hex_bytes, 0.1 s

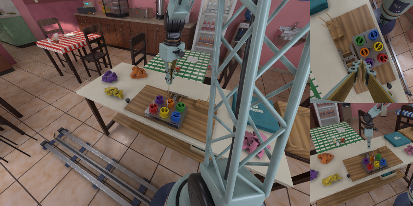R 99 456 678, 3 100 0, -85 2 -53, 5. Base. Head -22 44. Camera 700, 0 70 71, 100 0 0

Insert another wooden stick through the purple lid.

7988BA7F1800800800FFE800800800800800
